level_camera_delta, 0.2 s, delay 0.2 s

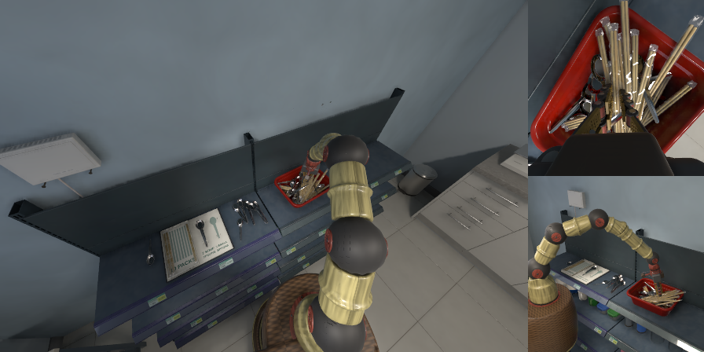R 268 863 732, 3 97 23, 94 6 -35, 12. Base. Camera 957, 0 75 66, 100 0 0

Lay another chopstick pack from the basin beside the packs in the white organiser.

R499468499492500501488 B500500500
